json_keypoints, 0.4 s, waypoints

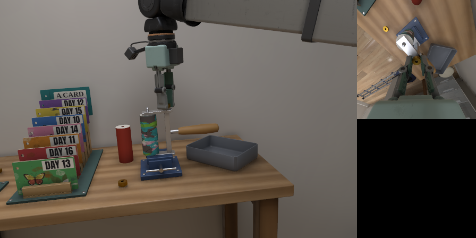R 705 594 175, 0 0 -100, 83 -56 0, 20. Camera 10 642 299, 97 -11 -24, -12 -99 -6
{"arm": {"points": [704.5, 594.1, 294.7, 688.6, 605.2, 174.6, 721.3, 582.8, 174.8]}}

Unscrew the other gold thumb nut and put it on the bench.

{"arm": {"points": [704.6, 593.8, 294.7, 695.1, 591.9, 174.7, 714.7, 596.2, 174.7]}}
